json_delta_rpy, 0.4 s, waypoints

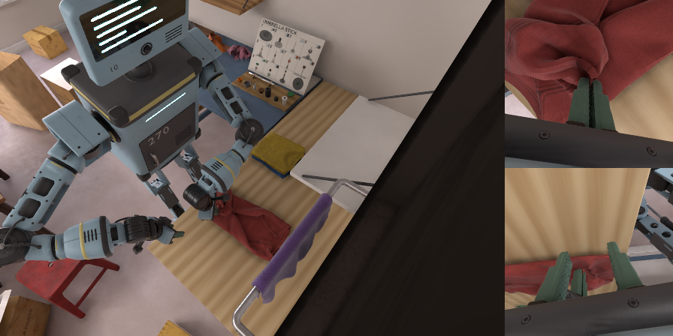R 298 -229 880, -1 45 -89, -99 -11 -4, 45. L 333 -62 821, -1 26 -97, 56 -80 -22, 3. Base. Camera 813 -345 1854, -39 43 -81, 77 63 -4

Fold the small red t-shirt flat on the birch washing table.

{"right": {"position": {"x": 0.1, "y": 0.0, "z": 0.0}}, "left": {"position": {"x": -0.2, "y": 0.1, "z": 0.1}, "rotation": {"roll": 0.2, "pitch": 0.0, "yaw": 0.0}, "grip": 0.16}}
